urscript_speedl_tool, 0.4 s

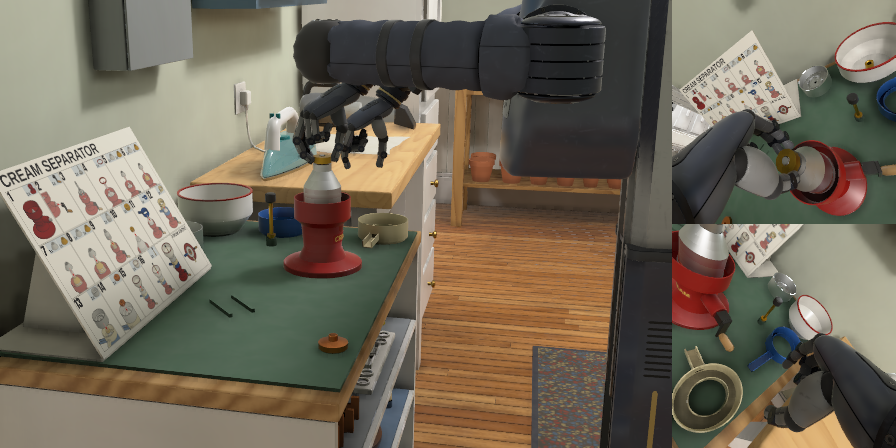R 58 359 1751, 0 100 0, -98 0 -22, 36, tips 15 12 124, 15 82 125, 7 44 75, -10 40 65, -22 39 59. L -26 296 1516, 0 100 1, 99 0 11, 29, tips 15 -25 125, 24 -68 126, 6 -69 126, -10 -40 66, -21 -39 59. Base. Camera 517, 0 27 96, 100 0 0

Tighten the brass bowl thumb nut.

speedl(in_tool([0.000, 0.000, 0.000, 0.00, 0.00, 0.00]), a=5) # right
rq_move(161) # right
set_thumb([0.000, 0.000, 0.000]) # right
set_index([0.000, 0.000, 0.000]) # right
set_middle([0.000, 0.000, 0.000]) # right
set_ring([0.000, 0.000, 0.000]) # right
set_little([0.000, 0.000, 0.000]) # right
speedl(in_tool([0.001, 0.002, 0.001, -0.02, 0.00, 2.03]), a=5) # left
rq_move(223) # left
set_thumb([0.001, -0.023, -0.007]) # left
set_index([-0.002, 0.009, -0.003]) # left
set_middle([0.000, 0.007, -0.004]) # left
set_ring([0.000, 0.000, -0.007]) # left
set_little([0.001, 0.000, -0.006]) # left
set_base([0.000, 0.000, 0.000])
